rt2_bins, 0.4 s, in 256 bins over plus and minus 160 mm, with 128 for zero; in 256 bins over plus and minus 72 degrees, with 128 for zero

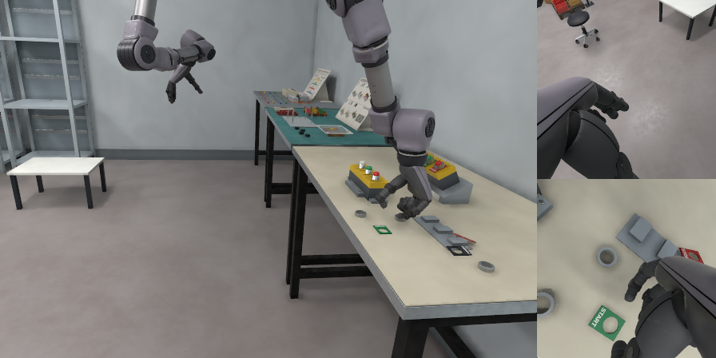R 2 -591 846, -35 39 -85, 55 -64 -53, 30, tips 15 16 109, 24 77 110, 5 43 74, -11 40 66, -27 37 59. L 251 345 1023, 40 -8 -92, 49 -82 28, 96, tips 15 12 123, 26 -105 124, 5 -106 125, -16 -106 122, -40 -102 103. Base. Camera -839 -770 1211, 79 51 -34, 55 -83 4

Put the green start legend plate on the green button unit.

0 127 132 128 108 137 80 175 128 128 128 128 128 128 128 128 128 128 128 128 128 128 128 128 128 128 128 128 128 0 128 128 128 128 128 128 128 128 128 128 128 128 128 128 128 128 128 128
